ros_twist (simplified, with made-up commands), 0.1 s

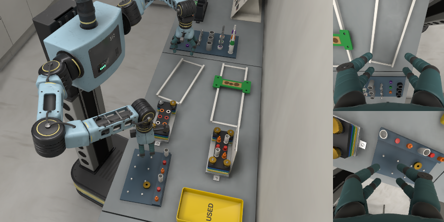R 406 -197 106, 0 0 -100, 63 -78 0, 34, tips 19 -25 131, 19 25 131, -19 25 131, -19 -25 131. L 296 355 171, 0 0 -100, -96 -27 0, 67, tips 19 41 131, 19 -41 131, -19 -41 131, -19 41 131. Base. Camera 798 -768 1115, -31 58 -75, 88 47 1

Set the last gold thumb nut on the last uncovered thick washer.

right_twist: {linear: {x: 0.042, y: -0.106, z: -0.003}, angular: {x: 0.00, y: 0.00, z: -0.72}}
right_gripper: {position: 0.034}
right_thumb: {thumb_x: 0.000, thumb_y: 0.000, thumb_z: 0.000}
right_index: {index_x: 0.000, index_y: 0.000, index_z: 0.000}
right_middle: {middle_x: 0.000, middle_y: 0.000, middle_z: 0.000}
right_ring: {ring_x: 0.000, ring_y: 0.000, ring_z: 0.000}
left_twist: {linear: {x: 0.000, y: 0.000, z: 0.000}, angular: {x: 0.00, y: 0.00, z: 0.00}}
left_gripper: {position: 0.068}
left_thumb: {thumb_x: 0.000, thumb_y: 0.000, thumb_z: 0.000}
left_index: {index_x: 0.000, index_y: 0.000, index_z: 0.000}
left_middle: {middle_x: 0.000, middle_y: 0.000, middle_z: 0.000}
left_ring: {ring_x: 0.000, ring_y: 0.000, ring_z: 0.000}
cmd_vel: {linear: {x: 0.000, y: 0.000}, angular: {z: 0.00}}
